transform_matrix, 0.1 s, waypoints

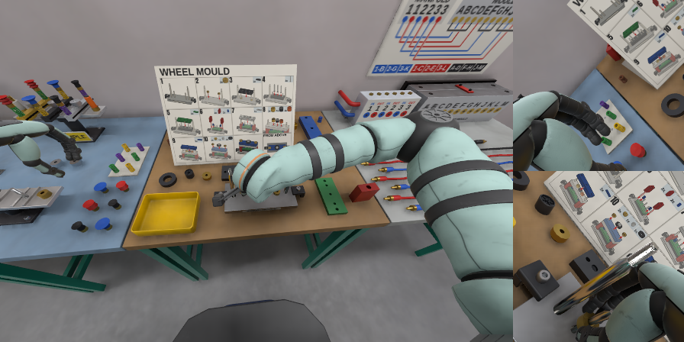R 452 -3 899, 0 2 -100, 99 17 0, 11, tips 13 27 104, 20 50 105, 5 51 105. L 436 332 1053, 0 0 -100, -100 0 0, 30, tips 13 -18 105, 20 -60 105, 6 -61 106. Base. Head -6 39. Camera 179 -7 1303, 64 -8 -77, -10 -99 2
right matrix: -0.165 0.986 -0.001 0.452 0.986 0.165 0.022 -0.003 0.022 0.003 -1.000 0.899; gripper: 0.011; thumb: 0.013 0.027 0.104; index: 0.020 0.050 0.105; middle: 0.005 0.051 0.105
left matrix: -0.001 -1.000 -0.001 0.436 -1.000 0.001 0.000 0.332 0.000 0.001 -1.000 1.053; gripper: 0.030; thumb: 0.013 -0.018 0.105; index: 0.020 -0.060 0.105; middle: 0.006 -0.061 0.106
base: 0.000 0.000 0.000
head: -0.101 0.676

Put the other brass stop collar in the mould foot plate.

right matrix: -0.169 0.986 0.001 0.452 0.986 0.169 0.002 -0.003 0.002 0.001 -1.000 0.886; gripper: 0.000; thumb: 0.014 0.041 0.100; index: 0.018 0.042 0.102; middle: 0.005 0.044 0.102
left matrix: -0.001 -1.000 0.000 0.436 -1.000 0.001 0.000 0.332 0.000 0.000 -1.000 1.054; index: 0.020 -0.059 0.105; middle: 0.006 -0.060 0.106
base: 0.000 0.001 0.001
head: -0.099 0.676
